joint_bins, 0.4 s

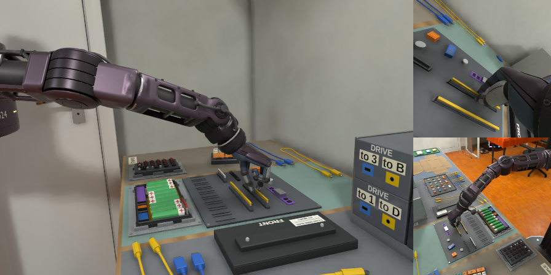R joints 88 22 -116 49 81 -37 41, 699 -169 21, 0 -1 -100, 100 -1 0, 0, tips 13 34 104, 14 46 105, 6 37 58, -8 33 52, -18 33 47. Torso joints 608. Base. Camera 512 -794 290, 12 97 -22, 99 -14 -5

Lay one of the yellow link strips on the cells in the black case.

141 135 122 148 124 122 141 0 128 128 128 128 128 128 128 128 127 128 129 127 128 129 127 127 128 128 128
